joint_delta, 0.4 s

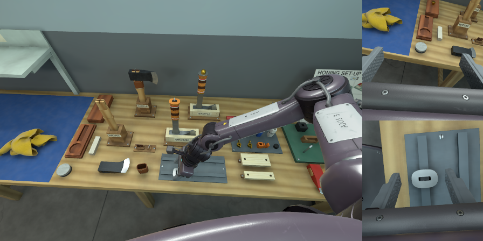R joints 78 36 -125 103 -25 -11 -108, 399 -57 58, 11 40 -91, 96 -26 0, 63. L joints 36 127 -115 110 52 35 -88, 265 542 304, 88 -24 -42, -22 -97 10, 110. Torso joints 816. Base. Head -13 52. Camera 126 -15 760, 60 -14 -79, -22 -97 0

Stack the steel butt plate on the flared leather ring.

R466479495457528498484500 B500500500
